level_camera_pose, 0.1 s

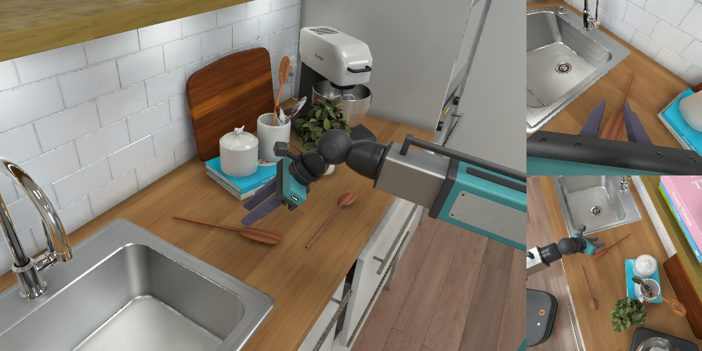R -19 598 754, -66 75 11, 4 -12 99, 41. Camera 692, 1 55 84, 100 -3 0
R495649439434575511504488599041

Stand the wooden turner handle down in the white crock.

R494652444433573516517494598041
